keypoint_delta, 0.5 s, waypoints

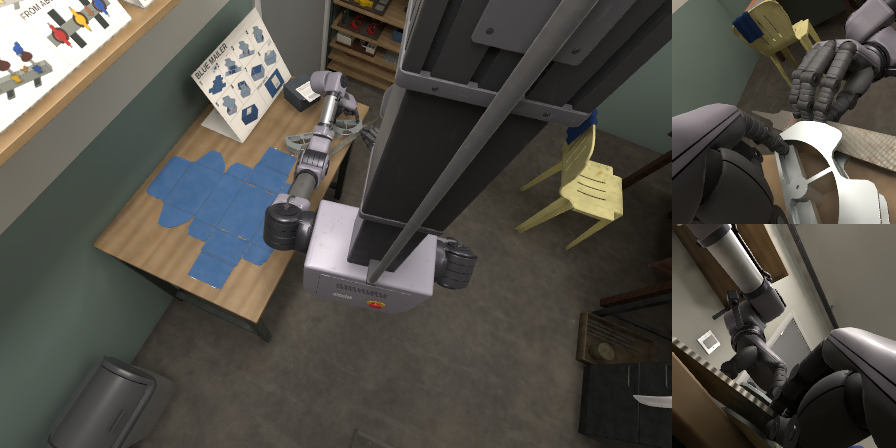R 225 1103 935, -66 6 75, -9 -100 0, 0, tips 15 39 124, 21 53 125, 5 53 125, -11 54 121, -29 50 109. L 148 1085 982, 0 100 2, -98 1 -20, 54, tips 15 -2 125, 25 -99 126, 5 -43 74, -11 -40 66, -27 -37 60. Base. Camera 1940, 9 90 42, 99 -10 0

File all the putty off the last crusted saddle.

R479499484500500501500500501t505535482i498478489m500488494r500497499l500500500 L498510496476501495530498503t500518496i501482493m500500500r500500500l500500500 B500500500
